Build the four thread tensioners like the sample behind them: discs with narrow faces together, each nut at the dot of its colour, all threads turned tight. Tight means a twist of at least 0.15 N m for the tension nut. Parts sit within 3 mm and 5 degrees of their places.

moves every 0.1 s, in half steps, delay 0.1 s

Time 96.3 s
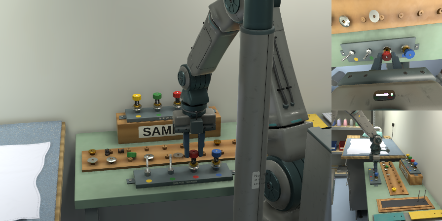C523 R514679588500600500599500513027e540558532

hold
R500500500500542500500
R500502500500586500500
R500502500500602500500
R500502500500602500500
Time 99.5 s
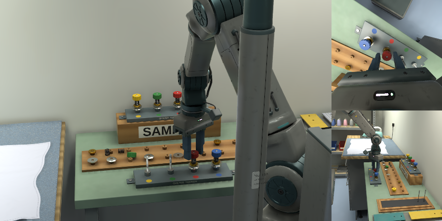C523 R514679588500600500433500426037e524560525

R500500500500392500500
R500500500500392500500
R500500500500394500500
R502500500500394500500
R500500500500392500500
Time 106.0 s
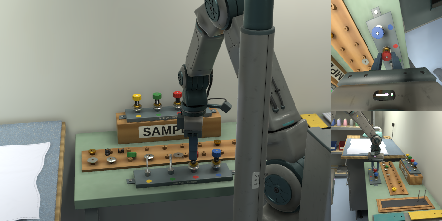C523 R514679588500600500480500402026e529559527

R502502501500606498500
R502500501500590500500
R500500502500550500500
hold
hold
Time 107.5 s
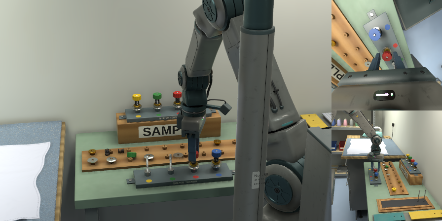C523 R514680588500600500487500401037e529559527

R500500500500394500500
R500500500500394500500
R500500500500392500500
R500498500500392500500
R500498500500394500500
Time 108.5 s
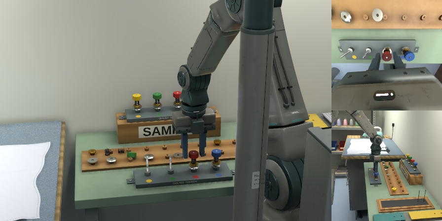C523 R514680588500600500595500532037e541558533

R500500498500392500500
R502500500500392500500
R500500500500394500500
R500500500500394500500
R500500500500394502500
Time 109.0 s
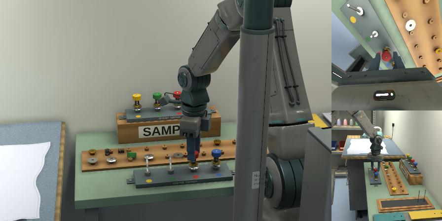C523 R514680588500600500524500597037e547558536

R500500500500394502500
R500500500500392500500
R500500500500392500500
R500500500500394500500e519504510
R502500500502394500500
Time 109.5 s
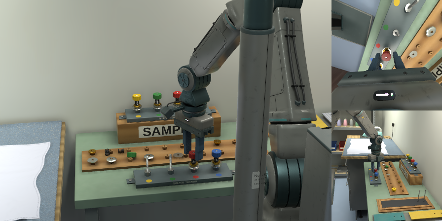C523 R514680588500600500430500572037e553559540

R500500500500392500500
R500500500500392500500
R500500500500396502500
R500498498500430502500
R500500500500472500500
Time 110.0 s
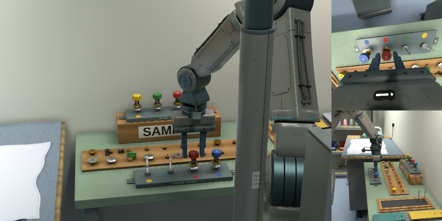C523 R514680588500600500402500480037e560561543

R500500500
hold
R500500500500502500463
R500500500
hold
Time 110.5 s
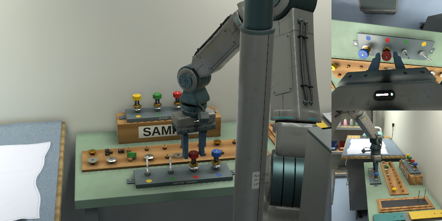C523 R514680588500600500405500468027e561562544

hold
R500500500500502500500
R500500500500536500500
R500500500500578500500
R500500500500602500500
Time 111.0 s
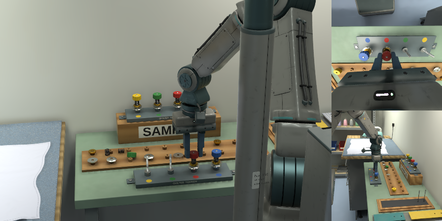C523 R514680588500600500401500487025e560561543

R500500500500606500500
R498500500500606500500
R498500500500608500500
R500500500500608500500
R500500500500606500500
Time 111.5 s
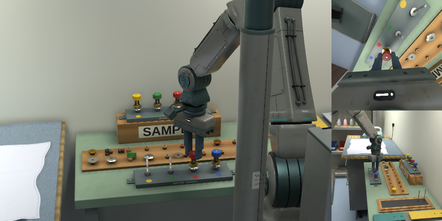C523 R514680588500600500436500577025e553559539

R500500500500606500500
R500500500498608500500
R500500500498608500500
R500500500498608500500
R500500500498608500500
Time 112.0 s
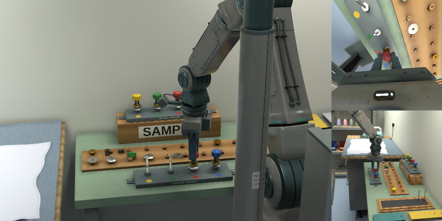C523 R514680588500600500531500595025e546558535

R500502500498606500500
R500502500498606500500
R500500500498608500500
R500502500500608500500
R500502500500606500500
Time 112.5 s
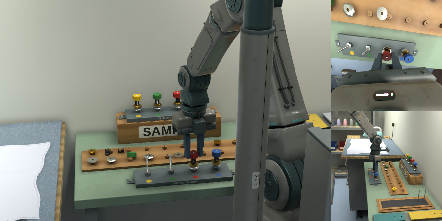C523 R514680588500600500597500525025e541558533

R500502502500606500500
R500502502500608500500
R500502502500608500500
R500502502500608500500
R500502502500606500500
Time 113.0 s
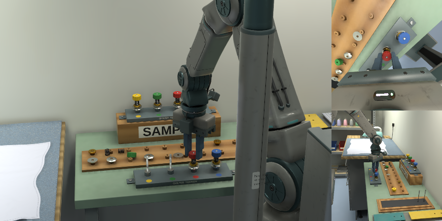C523 R514680588500600500572500431025e535558530

R500502502500606500500
R500502502500608500500
R500502502500608500500
R500502502500606500500
R500502502500606500500
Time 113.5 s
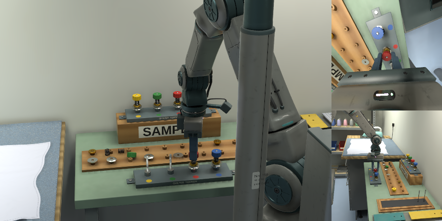C523 R514680588500600500480500402025e529559527

R500502502500608500500
R500502502500604500500
R500502502500570500500
R500502502500528500500
R500502502500506500500
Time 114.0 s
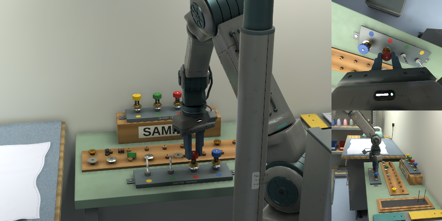C523 R514680588500600500415500447025e522561524

hold
R500502502500500500512
hold
R500502500500498500500
hold
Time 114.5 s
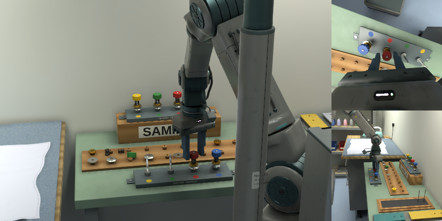C523 R514680588500600500414500449037e521561524

R502500500500496500500
R502500500500462500500
R500500500500420500500
R500498500500398500500
R500498500500394500500
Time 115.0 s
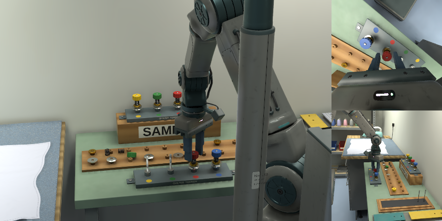C523 R514680588500600500441500419037e524560525

R500500500500394500500
R500500500500394500500
R500500500500392500500
R500500500500392500500
R500500500498394500500
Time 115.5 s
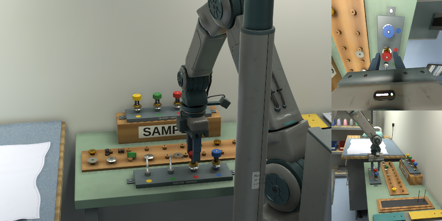C523 R514680588500600500537500407037e531559528

R500500500498394500500
R500500500500392500500
R500500500500392502500
R500498500500394502500
R500500500500394500500
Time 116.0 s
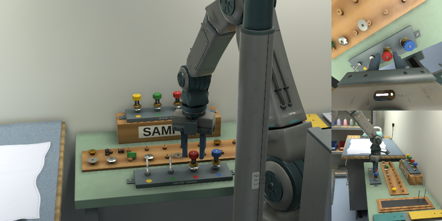C523 R514680588500600500598500482037e537558531

R500500500500392500500
R500500500500392500500
R502500500500394500500
R500500498500394500500
R500500500500394500500
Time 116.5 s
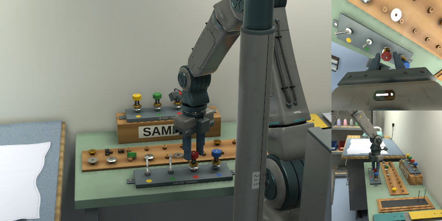C523 R514680588500600500568500573037e543558534

R500500500500392500500
R500500500500392500500
R500500500500394502500
R500500500500394502500
R500500500502392500500
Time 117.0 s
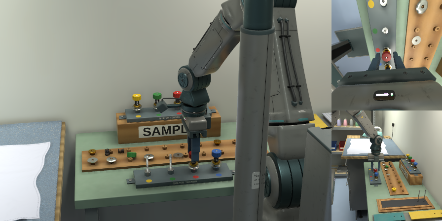C523 R514680588500600500474500597037e549559537

R500500500502392500500
R500500500500394500500
R502500500500394500500
R500500500500392500500
R500500500500392502500
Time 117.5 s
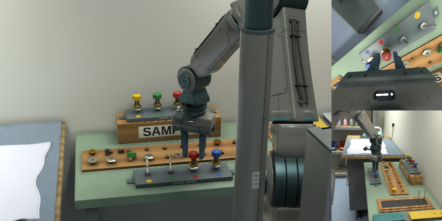C523 R514680588500600500404500529037e556560541

R500498500500396502500e524506512
R502500500500430500500
R500500500500472500500
hold
hold
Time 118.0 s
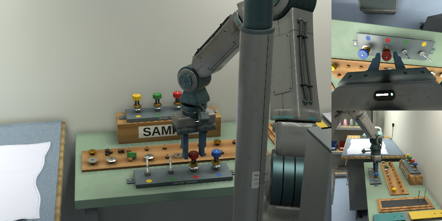C523 R514680588500600500405500467037e561562544

R500500500500502500463
hold
hold
hold
R500500500500502500500
R500500500500534500500
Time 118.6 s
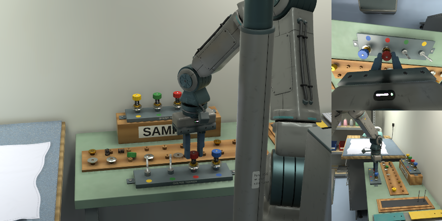C523 R514680588500600500405500468027e561562544

R500500500500574500500
R500500500500596500500
R500500500500600500500
R500500500500600500500
R498500500500600500500
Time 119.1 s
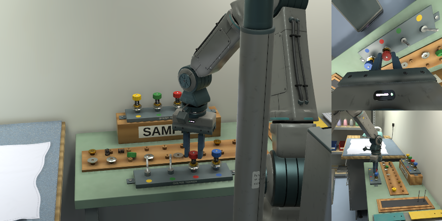C523 R514680588500600500409500541027e556560541

R498500500498600500500
R498500500498600500500
R498500500498600499500
R498500500500600498500
R498500500500602500500
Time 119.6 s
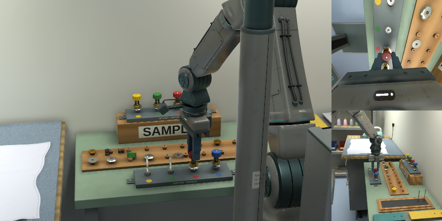C523 R514680588500600500480500598027e549559537

R498500500500602500500
R498500500500600500500
R498500500500600500500
R499500502500600500500
R499500502500600500500
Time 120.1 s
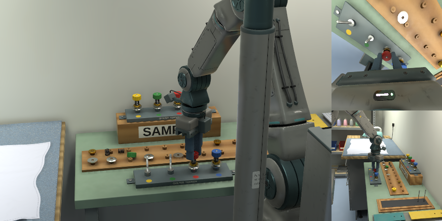C523 R514680588500600500568500573027e543558534

R499500502500584500500
R499500502500564500500
R499500502500554500500
R499500502500550500500
R499500502500550500500
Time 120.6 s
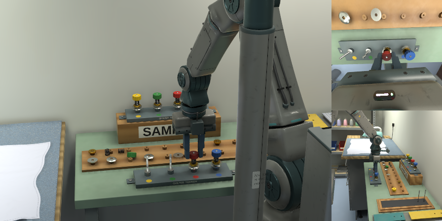C523 R514680588500600500599500514027e539558532

R500500502500550500500
R500502502500550500500
R500502502500550500500
R500502502500540500500
R500500500500496500500
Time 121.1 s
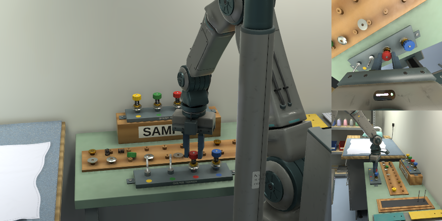C523 R514680588500600500595500469027e537558531

hold
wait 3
R500500502500498500516
hold
hold
hold
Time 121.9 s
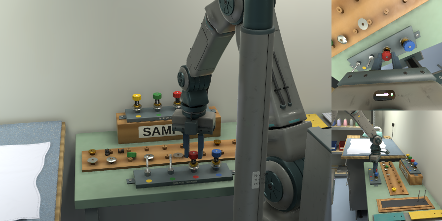C523 R514680588500600500597500475026e537558531

hold
hold
hold
R502492514500496500500
R501484535500490500500
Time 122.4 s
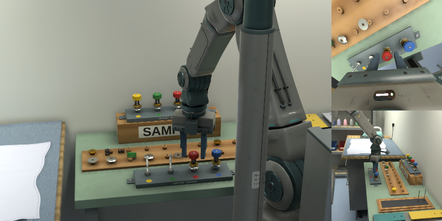C523 R514680588500600500597500475042e537558531

R481482556500482500500
R455486567500478500500
R429500560500476500500
R413516541500474500500
R406528526500474500500
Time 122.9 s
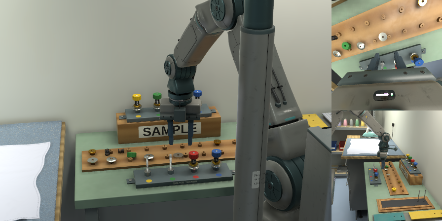C523 R503677603500600500600500493042e533563539

R405532522500476502500
R421530520500480502500
R445524518502484501500
R470512510502490501500
hold
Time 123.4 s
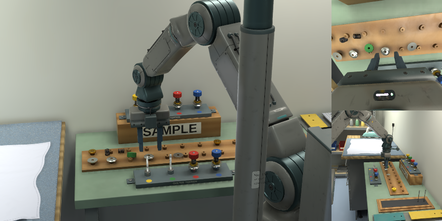C523 R482685608500600500599500513042e522574549

R500500500
R502500501500500500500
hold
hold
R502508500
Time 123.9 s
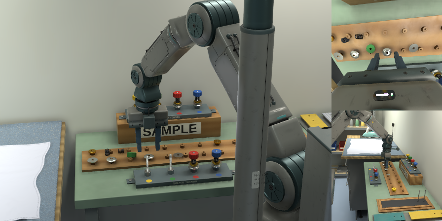C523 R482685609500600500599500514042e521575549

R502520500
R500526500
R500526500
R502520500
R502512500
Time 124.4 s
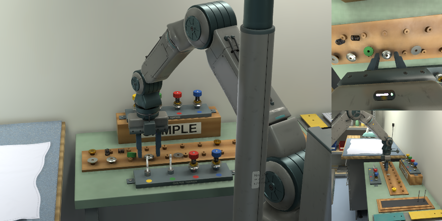C523 R482690609500600500599500514042e520577551

R500506500
hold
hold
R500498500500500500460
R500498500500500500460
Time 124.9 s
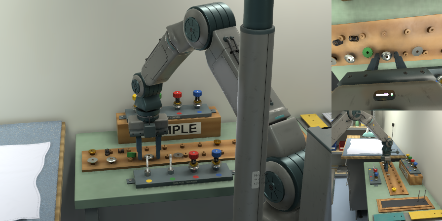C523 R482691609500600500599500514042e520578551

R500500500500500500472
hold
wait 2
R500484500
R504468499
R511454485
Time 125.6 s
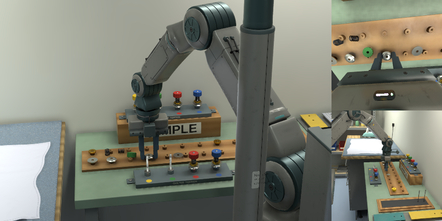C523 R482690609500600500599500514028e520577551

R521450470
R533452452
R542458440
R549468432
R549480432
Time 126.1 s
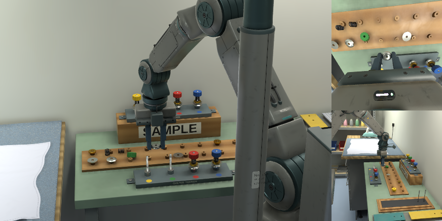C523 R489678599500600500599500514028e527566540

R539492444
R527498460
R513500480
R505500495
hold
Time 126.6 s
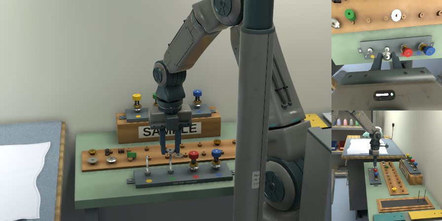C523 R498675586500600500599500513028e534559531

hold
R500504498
R500510498
R500516498
R500520500
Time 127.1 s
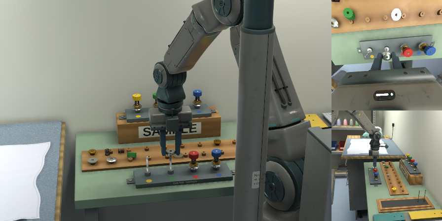C523 R498677586500600500599500513028e533559531

R500528500
R500536500
R500542500
R500540500
R500528500
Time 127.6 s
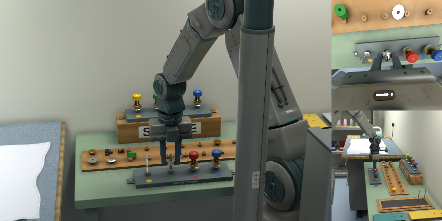C523 R498685586500600500599500514028e530562536

R500514500
hold
hold
hold
R500500500500500500514
hold
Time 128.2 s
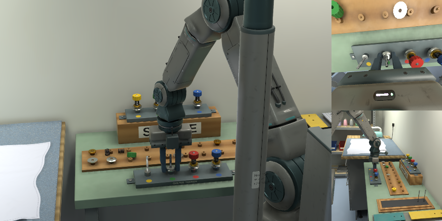C523 R498689586500600500599500514028e529564538

hold
hold
R501498504500496500500
R499494513500486500500
R500488523500476500500
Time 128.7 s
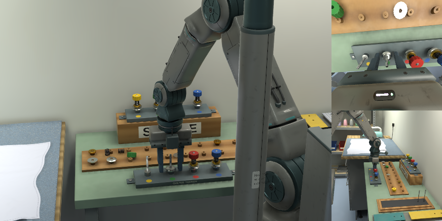C523 R498689586500600500599500515042e529564538

R500484533500468500500
R502482539500464500500
R505482542500464500500
R507486542500464500500
R511490543500464500500
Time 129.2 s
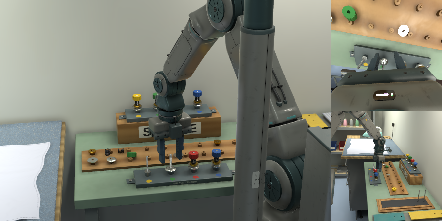C523 R498685595500600500591500542042e532565542

R513492542500462500500
R515494542500462500500
R515500542500464500500
R515504542500464500500
R514506538500466502500
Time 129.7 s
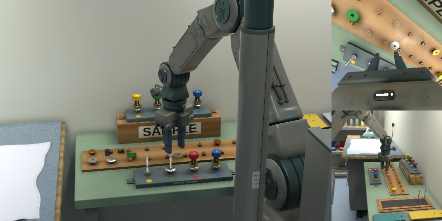C523 R501683606500600500570500571042e536568549

R509508529500472502500
R506506517502482500500
hold
hold
hold
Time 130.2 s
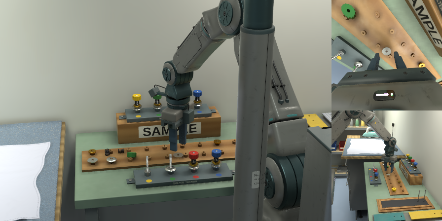C523 R504685613500600500553500585042e539571554

hold
R498512500
R500524500
R500532500
R500530500
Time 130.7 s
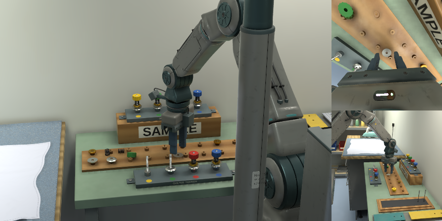C523 R504688613500600500554500584042e538572555

R500522500
R500512500
R500506500
hold
hold
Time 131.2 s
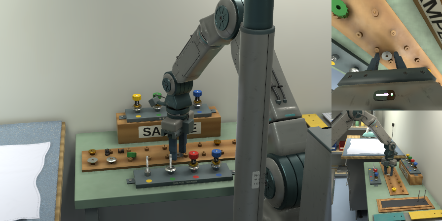C523 R504692613500600500554500584042e537575557

R502500500500500500460
R502500500500500500460
R500500500500500500471
hold
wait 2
R500484500
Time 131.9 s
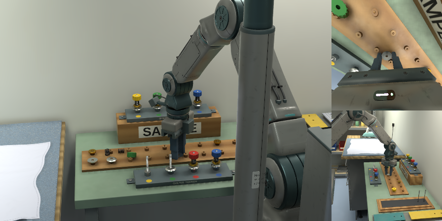C523 R504692613500600500554500584029e537575557

R500468498500502500500
R498462492500514500500
R498466486500526500500
R496468478498534500500
R494466470498536500500
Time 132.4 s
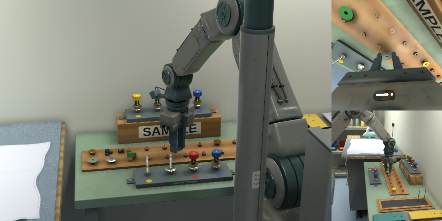C523 R503685611500600500562500579029e538571553

R493468465500534500500
R492472461500534500500
R490476459500536500500
R491478457500536498500
R490482455498534500500
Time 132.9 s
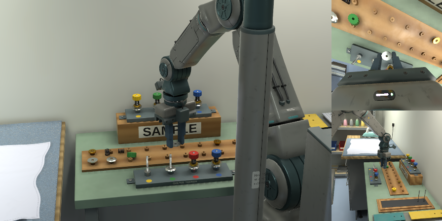C523 R501677602500600500584500554029e536564543

R490488455498534500500
R490492455500534500500
R490494455500534500500
R492498463500528500500
R494500475500522500500
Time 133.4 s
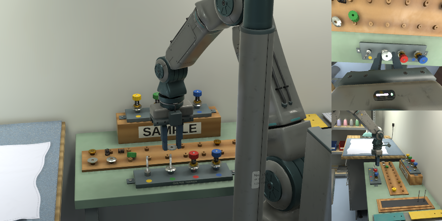C523 R498674589500600500597500523029e535559533

R497502486
R499500496500504500500
hold
hold
R500504500
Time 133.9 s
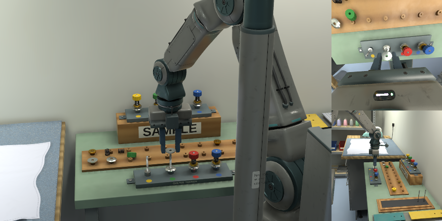C523 R498674586500600500599500513029e535558531

R500510500
R500516500
R500520500
R502526500
R502532500
